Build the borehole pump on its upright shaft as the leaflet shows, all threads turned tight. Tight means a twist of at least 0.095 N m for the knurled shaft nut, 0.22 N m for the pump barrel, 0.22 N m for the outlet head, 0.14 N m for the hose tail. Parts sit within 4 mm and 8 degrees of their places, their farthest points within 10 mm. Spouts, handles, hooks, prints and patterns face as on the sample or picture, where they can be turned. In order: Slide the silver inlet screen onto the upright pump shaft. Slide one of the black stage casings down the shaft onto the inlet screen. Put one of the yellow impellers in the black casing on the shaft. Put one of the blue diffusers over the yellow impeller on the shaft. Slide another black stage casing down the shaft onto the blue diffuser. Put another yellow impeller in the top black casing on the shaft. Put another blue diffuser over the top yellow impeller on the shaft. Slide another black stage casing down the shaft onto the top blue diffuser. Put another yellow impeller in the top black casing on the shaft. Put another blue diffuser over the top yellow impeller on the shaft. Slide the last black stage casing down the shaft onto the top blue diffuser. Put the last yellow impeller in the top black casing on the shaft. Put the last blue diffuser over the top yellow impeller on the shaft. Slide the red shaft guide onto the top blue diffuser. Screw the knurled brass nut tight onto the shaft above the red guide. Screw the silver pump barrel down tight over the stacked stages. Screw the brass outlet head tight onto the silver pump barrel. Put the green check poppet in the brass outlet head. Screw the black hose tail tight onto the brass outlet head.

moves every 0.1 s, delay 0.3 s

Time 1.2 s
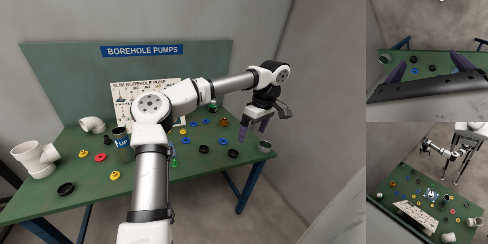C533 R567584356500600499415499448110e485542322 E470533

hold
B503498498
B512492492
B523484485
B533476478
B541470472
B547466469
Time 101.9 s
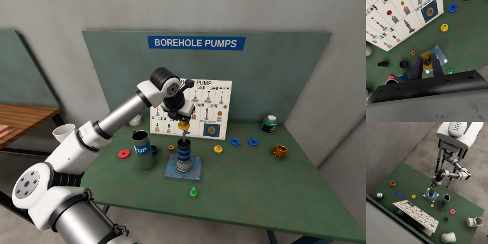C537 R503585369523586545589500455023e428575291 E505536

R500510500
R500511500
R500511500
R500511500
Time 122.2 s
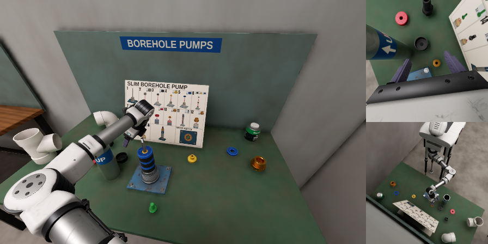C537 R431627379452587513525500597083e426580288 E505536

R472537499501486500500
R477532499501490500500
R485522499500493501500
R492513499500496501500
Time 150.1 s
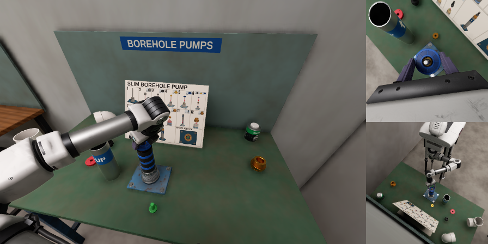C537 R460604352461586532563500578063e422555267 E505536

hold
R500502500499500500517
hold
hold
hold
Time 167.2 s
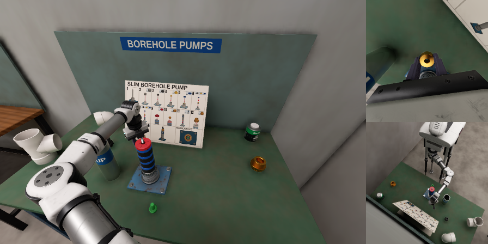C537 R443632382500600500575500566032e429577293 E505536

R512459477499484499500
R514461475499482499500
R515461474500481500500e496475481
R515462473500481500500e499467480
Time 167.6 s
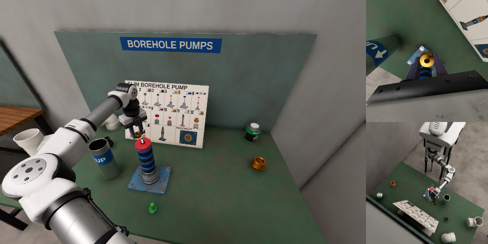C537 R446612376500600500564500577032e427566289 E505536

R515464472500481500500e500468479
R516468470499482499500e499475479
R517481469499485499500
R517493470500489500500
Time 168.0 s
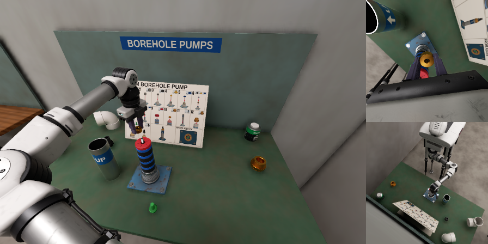C537 R453595364499600501540500592032e427553280 E505536

R513500477500493500500
R507503486499496499500
R503503494499498499500
R501501498
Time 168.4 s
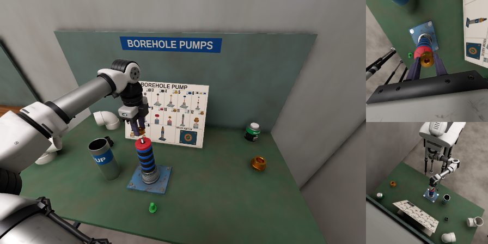C537 R460590352499600500524500597032e425548271 E505536

hold
hold
R500500500
hold
hold
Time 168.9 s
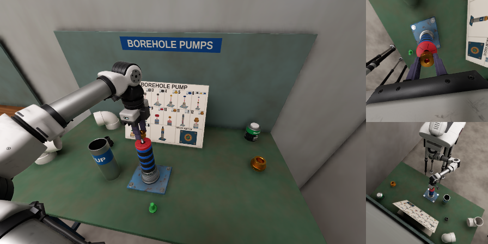C537 R461590351500600500522500598032e425548270 E505536

R500503500
R500506499
R500508499
R500509500
R500510500
R500510500
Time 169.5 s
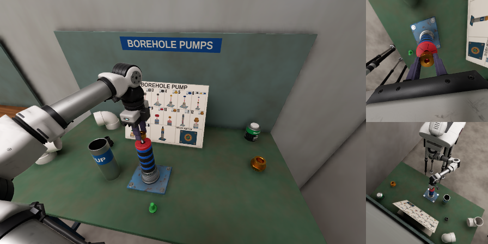C537 R461592350500600500522500598032e424549270 E505536

R500508500
R500505500
hold
R500502501
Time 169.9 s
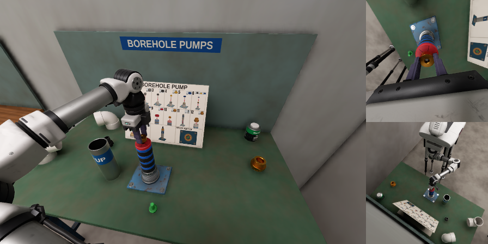C537 R461596350500600499522501598032e424551270 E505536

R500502501501500500500
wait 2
R500502501500515500500
R500502501500531500500
R500502501500543500500
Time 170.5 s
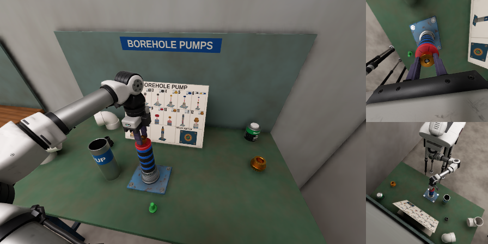C537 R461597350500600500522500598032e423551270 E505536

R500502500500551500500
R501502500500555500500e498506500
R501502500500556500500
R501502500500556500500e499504501
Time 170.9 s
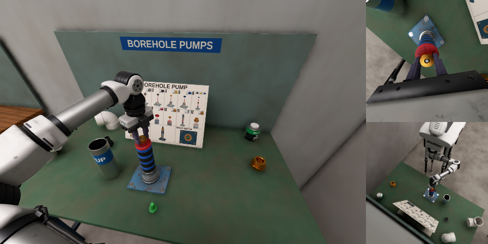C537 R461597350500600500572500569032e422556271 E505536

R500502500500556500500e500498498
R500501500500556500500
R500501499500556501500e500500500
R500501499500556501500e501497500
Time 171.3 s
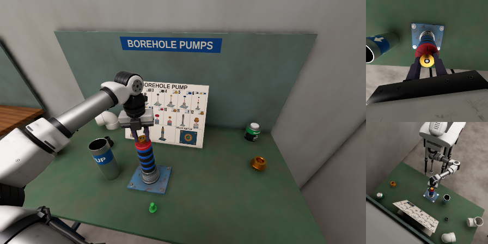C537 R461597350500600500599500483032e422556271 E505536

R500501499500555501500
R500501499500555501500e500498498
R500501499500556501500
R500501499500556501500e501497500
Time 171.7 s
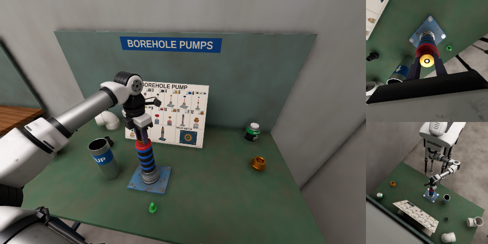C537 R461597350500600500555500417032e422557271 E505536

R500501499500555501500e501496499
R499501499500555501500
R499501499500555501500e500499499
R499501499500555501500e501497500
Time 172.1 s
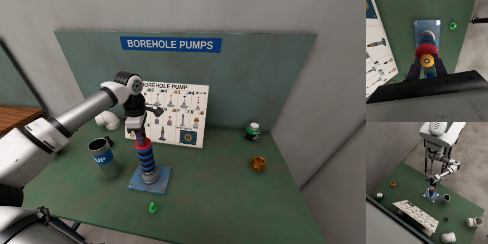C537 R461597350500600500476500403032e422556271 E505536

R499501499500555501500e500501501
R499500500499555501500e501498501
R499500500499554501500
R499500500500547501500e499506502
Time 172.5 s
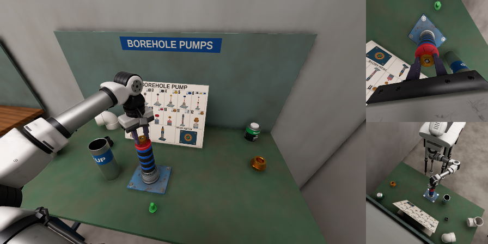C537 R461597350500600500412501452032e422557271 E505536

R499500500500538501500
R499500500500522501500
hold
hold
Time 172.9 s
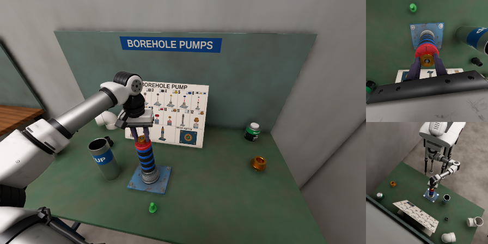C537 R461597350501600500401501513032e422559272 E505536

hold
R499500500500500501511
hold
hold
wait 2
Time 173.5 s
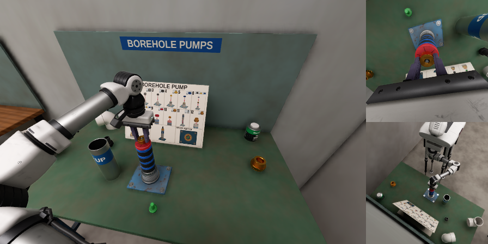C537 R461597350501600500401501517032e422559272 E505536

hold
R501500500500491500500
R500500500500477500500
R500500500500463500500
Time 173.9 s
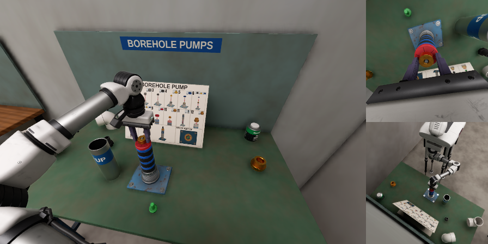C537 R461597350500600500401500516043e422559272 E505536

R500500500500453500500
R500500499500447500500
R500500499501445500500
R500500500501445500500e505481493
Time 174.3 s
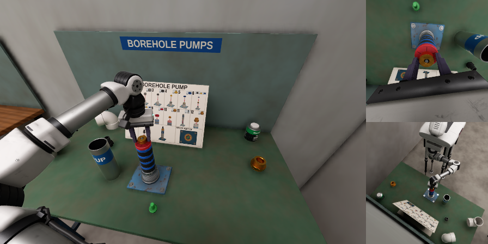C537 R461597350500600500406500467043e422555271 E505536

R501500500500445499500
R501500500500445499500e501496499
R500500500501445500500
R500500500501445500500e500500500
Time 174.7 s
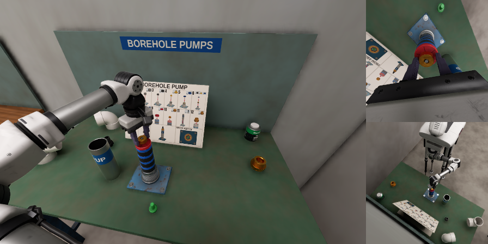C537 R461597350500600500460500408043e425547268 E505536

R501499500500444500500e500500501
R501500501500444499500e500500501
R500500501500445499500e500500500
R500500500500445500500e499503500
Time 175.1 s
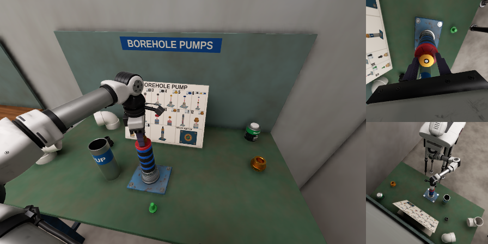C537 R461597350500600500550500414043e424548268 E505536

R500500500500445500500e500502502
R500500501501445500500e501496499
R500500500501445500500e500500500
R500500500500445500500e500500500
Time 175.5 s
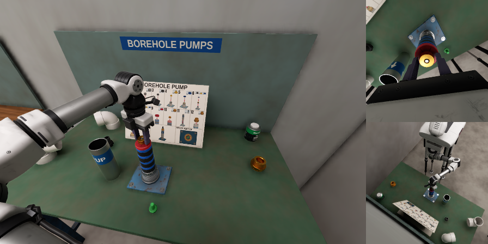C537 R461597350500600500595500468043e424548269 E505536

R500501500500445499500e499504501
R500500501500445500500e501497499
R500500500500445500500e500501500
R500499500500444500500e500500500
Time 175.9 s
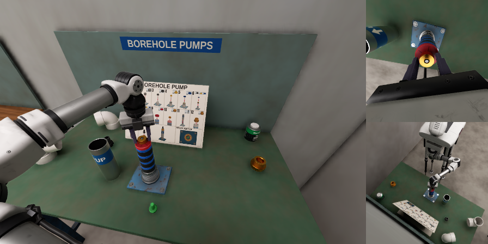C537 R461597350500600500582500557043e424548269 E505536

R499500500501444500500e500499499
R499500500501445500500e500499499
R500500500500445500500e501497499
R500500500500449499500e499503501
